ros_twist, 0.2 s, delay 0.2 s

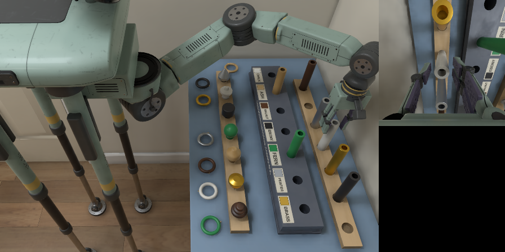R 795 -46 136, 0 0 -100, -100 0 0, 45. Base. Camera 356 -656 901, 1 62 -78, 100 -1 0

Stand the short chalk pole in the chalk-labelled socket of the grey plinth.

twist: {linear: {x: -0.002, y: -0.002, z: -0.002}, angular: {x: 0.00, y: 0.00, z: 0.00}}
gripper: {position: 0.045}
cmd_vel: {linear: {x: 0.000, y: 0.000}, angular: {z: 0.00}}
